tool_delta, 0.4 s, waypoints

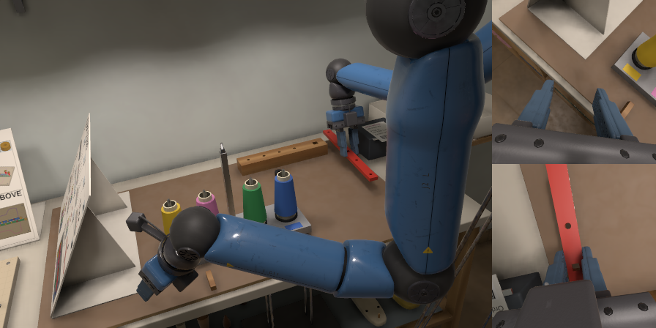R 233 626 1091, 7 95 -29, -97 0 -24, 23. L -223 576 582, -48 79 38, 62 0 78, 54. Base. Camera 694, -5 51 86, 99 10 0

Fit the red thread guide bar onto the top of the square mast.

R507629423486500544477 L501500501 B500500500
